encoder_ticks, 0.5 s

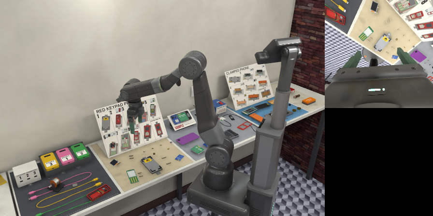R joints -11 25 85 0 70 -5, 521 19 1095, -1 -1 -100, 27 -96 0, 107. Torso joints 500. Base. Camera -327 1117 1931, 47 -75 -47, -86 -51 -3
1926,2333,3019,2044,2844,1996,107,500,0,0,2048

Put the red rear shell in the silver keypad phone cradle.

1804,2438,3017,2046,2738,1883,82,500,0,0,2048
